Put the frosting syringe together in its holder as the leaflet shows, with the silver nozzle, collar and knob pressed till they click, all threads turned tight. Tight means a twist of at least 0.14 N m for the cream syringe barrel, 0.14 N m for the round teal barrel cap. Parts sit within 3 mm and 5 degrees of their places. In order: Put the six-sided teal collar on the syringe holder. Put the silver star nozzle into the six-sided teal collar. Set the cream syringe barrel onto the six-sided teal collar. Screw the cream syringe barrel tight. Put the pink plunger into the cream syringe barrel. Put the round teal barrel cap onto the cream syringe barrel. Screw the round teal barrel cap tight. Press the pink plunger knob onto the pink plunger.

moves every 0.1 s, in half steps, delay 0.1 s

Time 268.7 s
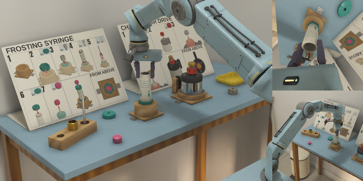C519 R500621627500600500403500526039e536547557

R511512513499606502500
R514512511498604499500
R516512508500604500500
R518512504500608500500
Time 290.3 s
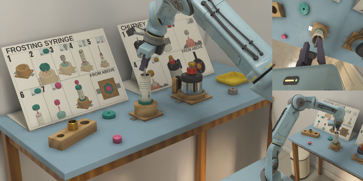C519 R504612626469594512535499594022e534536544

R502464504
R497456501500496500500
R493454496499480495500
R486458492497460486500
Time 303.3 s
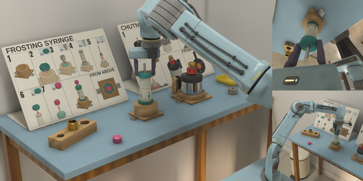C519 R511618626499600501600501500046e521552545

R499514495498522499500e483522494
hold
R501514498
hold
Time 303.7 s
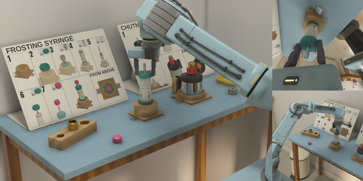C519 R511618624499600501598501481046e518555543

R501514498498500499513
hold
hold
hold
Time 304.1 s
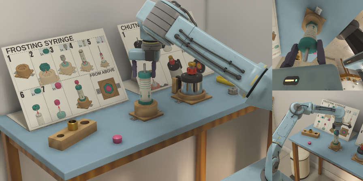C519 R511620624500600500598501481059e518555543

R500496500498498499500
R502494504500488500500
R506490506500474500500
R506490509500454500500
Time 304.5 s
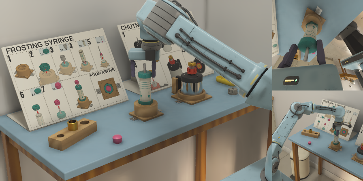C519 R511619625500600500599500487059e518555544

R502496515500436500500
R497500520500418500500
R491500523502402501500
R487498520502398501500
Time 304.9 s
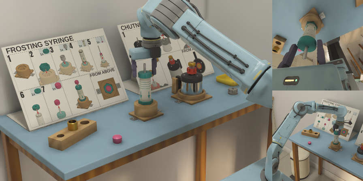C519 R511618628500600500591500541059e523552548

R484498518500398500500
R479500515500394500500
R477500511500396500500
R475498506500396500500
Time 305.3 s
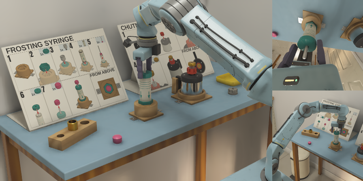C519 R507618632500600500535500594059e529551554

R476500502500396500500
R475500494500396500500
R476500490500396500500
R478500486500398500500
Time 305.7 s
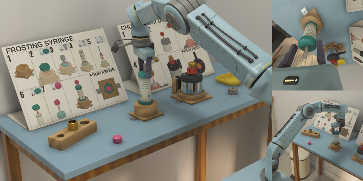C519 R502618631500600500457500590059e533551557

R483500482500394500500
R486500477500394500500
R491498476500396500500
R496500476500398500500
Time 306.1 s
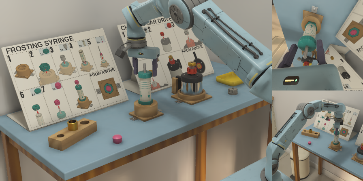C519 R498618627500600500405500532059e535548557

R500500474500396500500
R506500475500396500500
R511498478500394500500
R515500479500394500500
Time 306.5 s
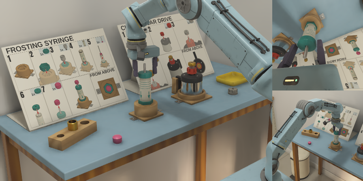C519 R499618622500600500411500454059e540543557

R519500481500396500500
R522500487502398501500
R523500493502396501500
R524500496501396498500
